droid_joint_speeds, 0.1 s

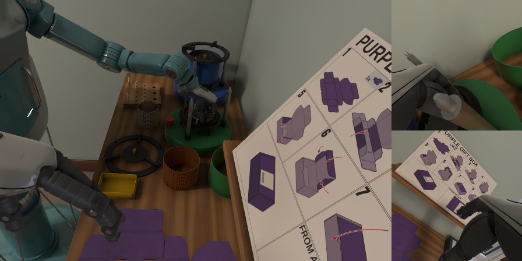R joints 105 77 -64 106 -105 74 -151, 523 -408 445, 29 0 -96, 96 0 29, 96, tips 15 -12 123, 21 106 124, 4 106 125. L joints 55 25 -38 78 22 -76 52, 653 242 118, 6 -14 -99, -93 -37 0, 0, tips 15 -40 125, 16 -58 126, 7 -44 72. Torso joints 305. Base. Camera 654 -555 710, -3 78 -63, 99 12 10

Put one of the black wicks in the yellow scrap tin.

[0.00, 0.00, 0.00, 0.00, 0.00, 0.00, 0.00, 0.00, 0.000, 0.000, 0.000, 0.000, 0.000, 0.000, 0.000, 0.000, 0.000, 0.07, 0.04, 0.05, 0.15, 0.06, -0.19, -0.02, 1.00, -0.001, 0.014, 0.008, 0.001, -0.018, 0.009, 0.000, -0.001, -0.017, 0.000, 0.000, 0.000, 0.00]
